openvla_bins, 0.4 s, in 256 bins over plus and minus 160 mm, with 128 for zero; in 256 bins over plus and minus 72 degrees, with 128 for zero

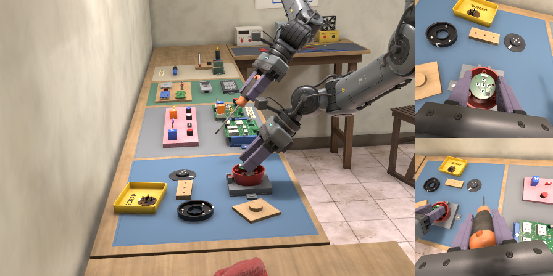R 115 -123 1406, -62 78 -1, -38 -29 88, 33. L 99 59 1252, -68 70 22, -4 -33 94, 45. Base. Camera 544, -4 -94 -33

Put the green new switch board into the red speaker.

128 128 128 128 128 128 53 129 134 130 128 128 128 117 128 128 128
